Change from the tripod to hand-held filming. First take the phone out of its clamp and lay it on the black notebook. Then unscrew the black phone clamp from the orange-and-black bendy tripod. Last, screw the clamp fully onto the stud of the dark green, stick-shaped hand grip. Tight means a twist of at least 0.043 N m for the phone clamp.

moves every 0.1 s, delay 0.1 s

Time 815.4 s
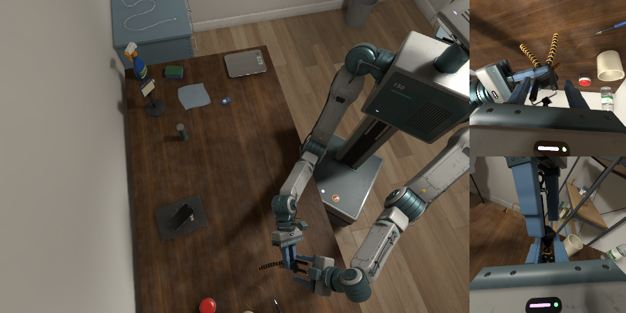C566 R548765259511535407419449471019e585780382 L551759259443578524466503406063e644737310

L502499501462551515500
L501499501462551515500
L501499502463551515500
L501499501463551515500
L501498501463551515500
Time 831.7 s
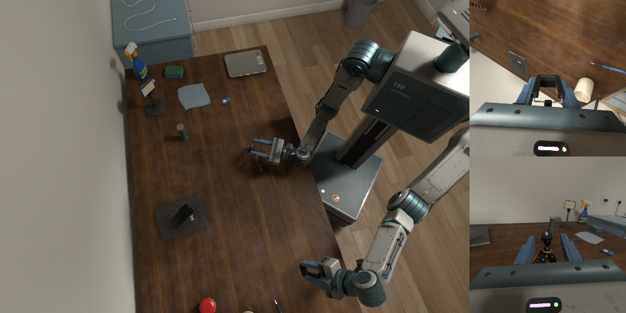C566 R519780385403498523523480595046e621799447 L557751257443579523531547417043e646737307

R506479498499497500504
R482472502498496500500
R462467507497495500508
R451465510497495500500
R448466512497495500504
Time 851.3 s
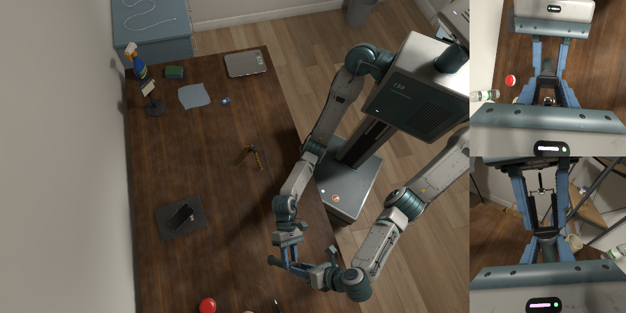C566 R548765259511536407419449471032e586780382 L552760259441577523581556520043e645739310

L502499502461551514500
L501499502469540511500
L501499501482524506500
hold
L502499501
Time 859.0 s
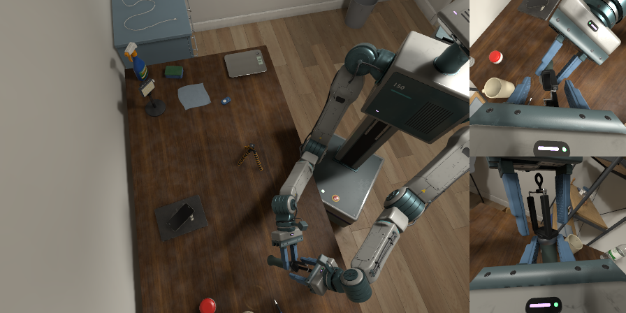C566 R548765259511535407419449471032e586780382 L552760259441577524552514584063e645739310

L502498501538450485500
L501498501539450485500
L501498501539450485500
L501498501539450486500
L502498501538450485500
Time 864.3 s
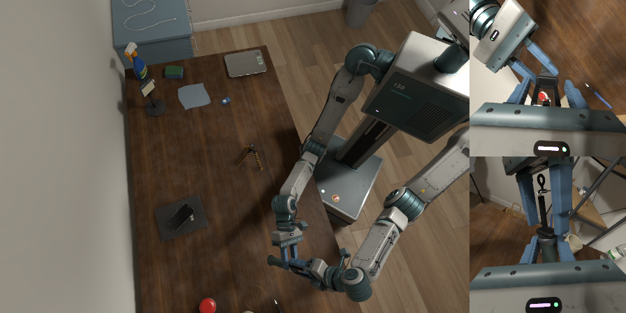C566 R548765259511535407419449471032e585780382 L552760259440577523560562449063e645740310

L502499501515480493500
L502499501527464488500
L502499501535454485500
L502498501538450485500
L502498501539450485500
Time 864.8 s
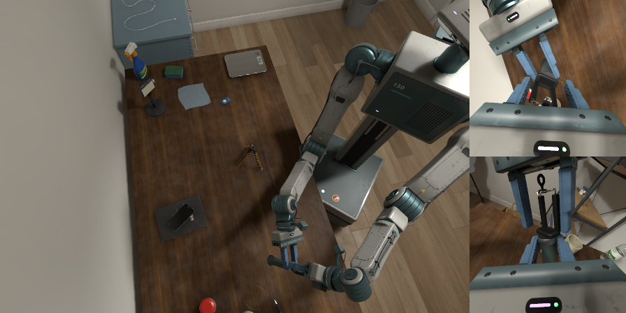C566 R548765259511535407419449471032e586780382 L552760259442578523580560499063e645739310

L502498501539450486500
L501499501538450485500
L501499501538450485500
L501498501539450485500
L501498501539450486500
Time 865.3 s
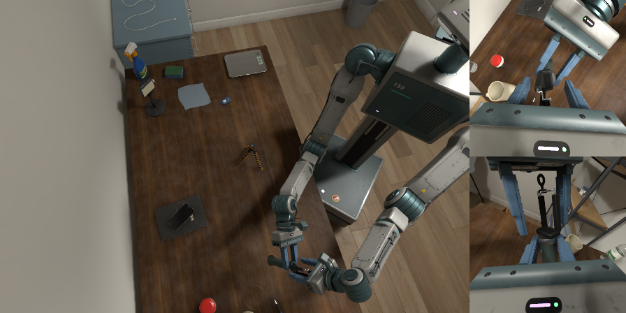C566 R548765259511535407419449471032e586780382 L552760259441577524557519580063e645739310

L502498501539450486500
L502498501538450485500
L501498501538450485500
L501498501538450485500
L501499501539450486500
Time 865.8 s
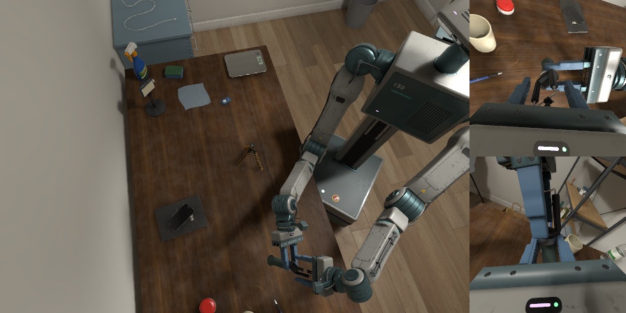C566 R548765259511535407419449471032e586780382 L552760259440577523484460590063e645740310

L501499501535455487500
L501499501523470491500
L501498501511486496500
hold
L502498501501499500460
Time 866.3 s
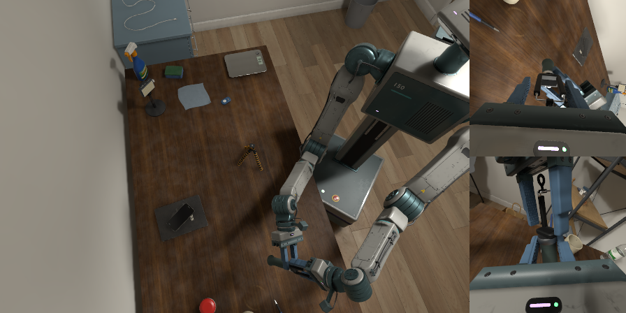C566 R548765259511535407419449471032e586780382 L552760259440577523441438551063e645740310

L502498501500500500460
L502498501500500500460
L501498501499500500460
L502499501500500500490
L502499501500500500490
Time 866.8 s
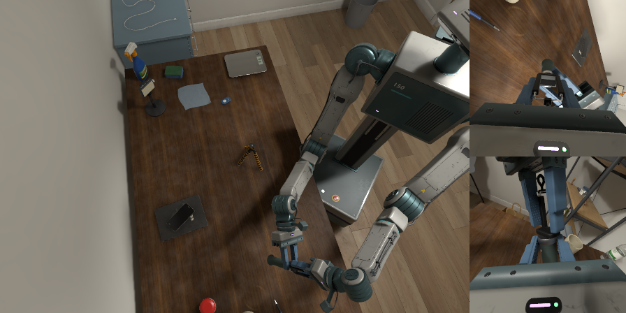C566 R548765259511535407419449471032e586780382 L552760259440576523440438550043e645740310

L502499501496505502490
L502499501485519506500
L502499501474534510500
L502499501466544512500
L502499501464547513500
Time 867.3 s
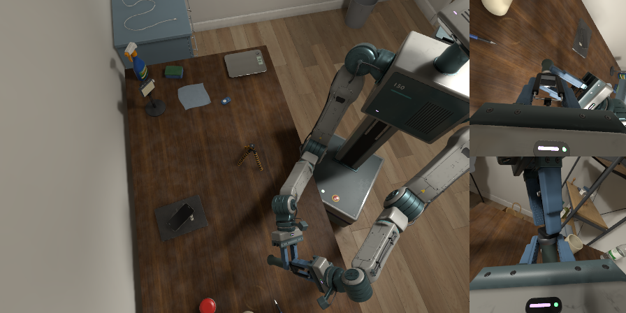C566 R548765259511536407419449471032e586780382 L552760259440576524468449580043e645740310

L502499501463547513500
L502499501463547513500
L502499501463548513500
L502500501463548513500
L502500501463548513500
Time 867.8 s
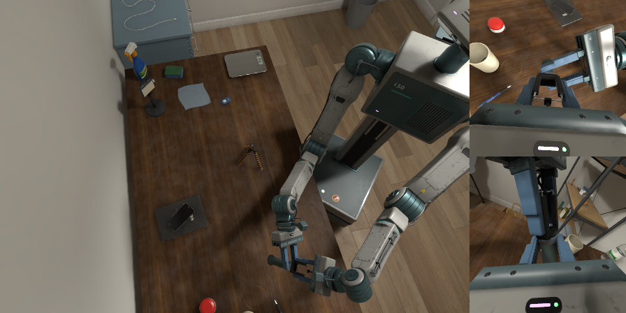C566 R548765259511535407419449471032e586780382 L552760259440576524533496594043e645740310

L502500501463547514500
L502499501463547514500
L502499501463548513500
L502499501462548513500
L502500501462548513500
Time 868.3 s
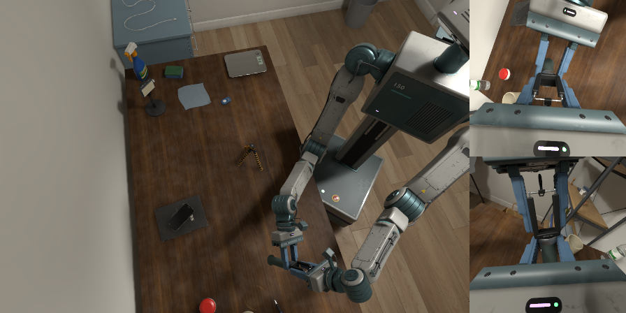C566 R548765259511535407419449471032e586780382 L552760259441577524579549538043e645739310

L502500501463547513500
L502500501466543512500
L502500501475532509500
L502500501483521505500
L502499501489513503500
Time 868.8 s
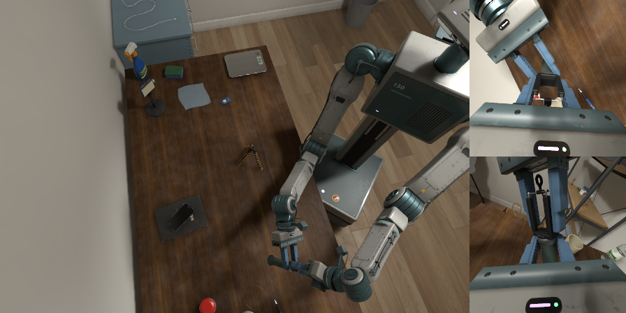C566 R548765259511535407419449471032e586780382 L551760259440577523566563459043e645740310

L502499501492510502500
hold
hold
hold
L501498501500500500500
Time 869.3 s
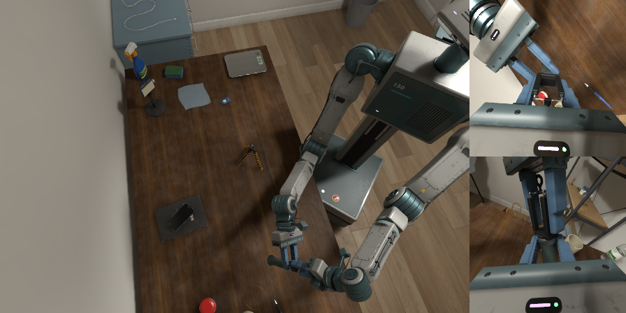C566 R548765259511535407419449471032e586780382 L551760259440577523560562449043e645740310

hold
hold
hold
L502499501
L501498501500500500500
hold
hold
hold
L502498501500500500520
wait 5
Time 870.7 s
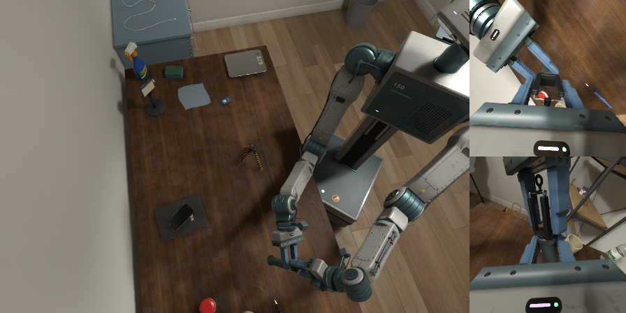C566 R548765259511535407419449471032e586780382 L551760259440577523560562449062e645739310

L501499501505494497500
L502500501516478492500
L502500501528463488500
L502500502536453486500
L502499501538451485500
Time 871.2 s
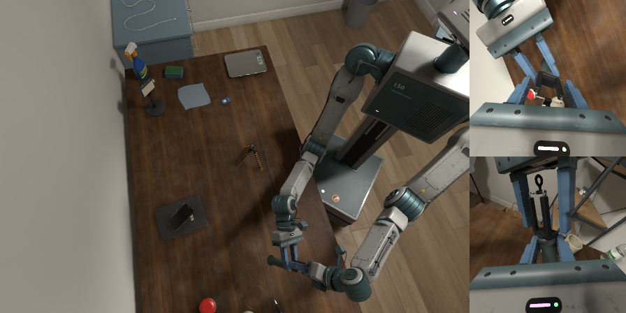C566 R548765259511535407419449471032e586780382 L552760259441578523576563482063e645739310

L502498501539450485500
L502498501539450485500
L501498501539450485500
L501498501538450485500
L501498501538450485500
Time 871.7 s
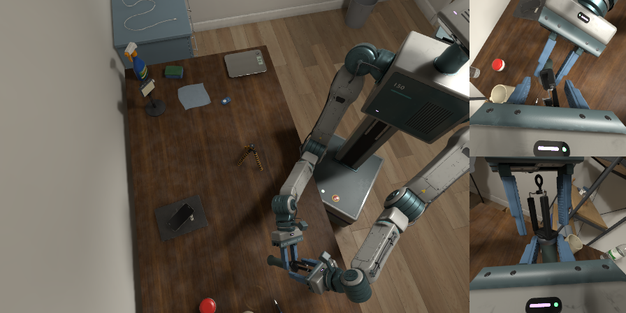C566 R548765259511535407419449471032e586780382 L552760259441577524561523576063e645739310

L501498501538450485500
L501498502539450486500
L501498501539450486500
L502499501539450485500
L502499501539450485500
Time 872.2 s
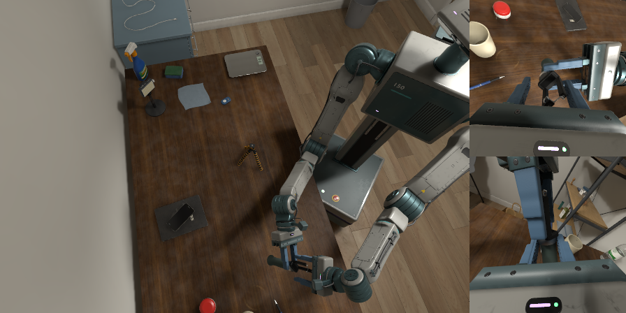C566 R548765259511535407419449471032e586780382 L552760259440576524490463593063e645740310

L502498501539450485500
L501498501533456487500
L501498501521472492500
hold
L501499501503497499500
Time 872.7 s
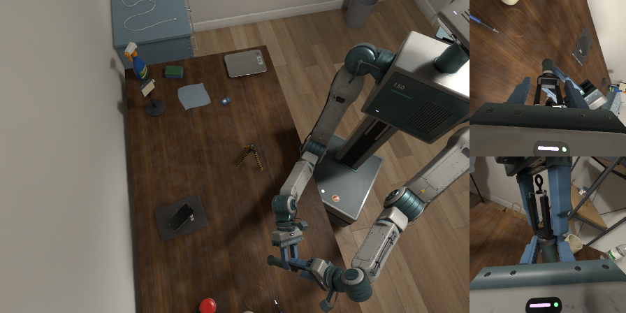C566 R548765259511535407419449471032e586780382 L552760259440576523441438552063e645740310

L501498501501500500460
L501498501500500500460
L502498501500500500460
hold
L502498501500500500460
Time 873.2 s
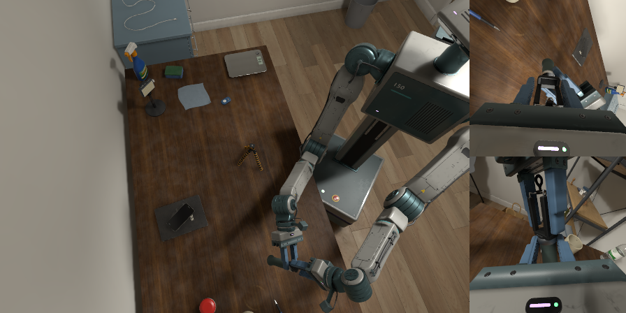C566 R548765259511535407419449471032e586780382 L552760259440576524440438550043e645740310

L502499501500500500490
L502499501498502501490
L501499501496505502490
L501499501493508503500
L501499501492510503500
L502499501492510503500
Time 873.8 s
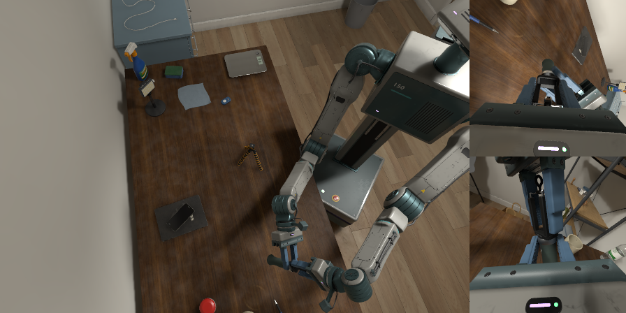C566 R548765259511535407419449471032e586780382 L552760259440576524444438555043e645740310

L502499501492510503500
L502499501493509502500
hold
hold
L502499501499501500500
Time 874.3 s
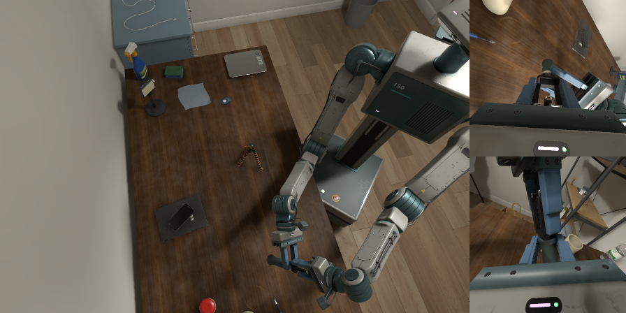C566 R548765259511535407419449471032e586780382 L552760259440576524455443569043e645740310

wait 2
L502499501499501500500
L501499501499502500500
L501499501498502500500
L501498501498503500500
L502498501498503501500
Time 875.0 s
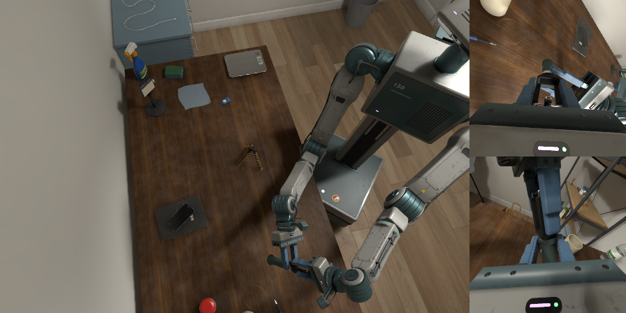C566 R548765259511535407419449471032e586780382 L551760259440576524457444570043e645740310

L502499501498503501500
L502499501498503501500
L502499501498502500500
L502499501498502500500
L502499501497503500500
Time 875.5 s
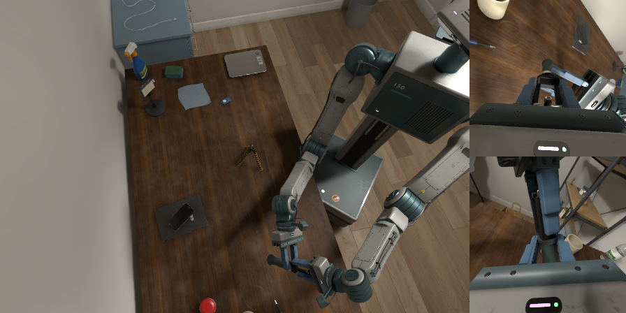C566 R548765259511535407419449471032e586780382 L552760259440576524460445574043e646740310

hold
L502499501498503501500
L501499501498503501500
L502499501498503501500
L502498501498503500500
